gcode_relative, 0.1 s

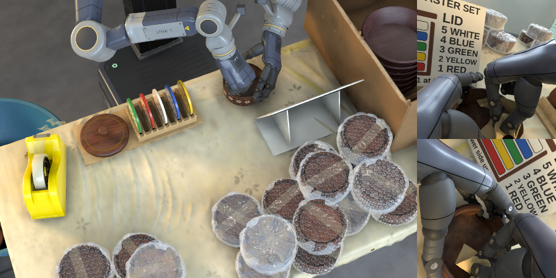R 529 -25 30, -17 -14 -98, 88 43 -21, 0, tips 21 36 124, 24 48 125, 6 42 122, -10 43 55, -22 42 51. L 520 6 40, -2 -82 -58, -100 5 -3, 96, tips 18 3 125, 30 -127 113, 3 -117 122, -12 -114 118, -28 -99 105. Camera 1364 -508 1408, -46 22 -86, 46 89 -2

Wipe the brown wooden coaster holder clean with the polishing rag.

T1 G91 G1 X3.1 Y1.1 Z-0.5 A0.6 B-3.8 C4.3 S0.0
T2 G91 G1 X0.0 Y0.0 Z0.0 A0.0 B0.0 C0.0 S94.9
